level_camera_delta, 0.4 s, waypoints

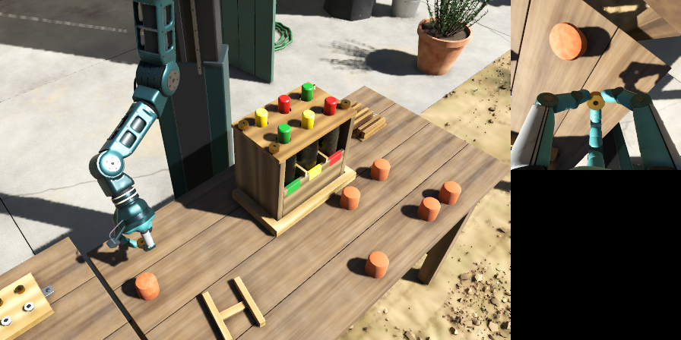R -297 950 659, 0 100 0, -67 1 74, 21, tips 0 -19 150, 16 9 150, -16 9 150. Base. Camera 1037, 0 72 70, 100 0 0

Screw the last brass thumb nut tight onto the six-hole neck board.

R608402562500461494486t500518490i474487483m525487483 B500500500
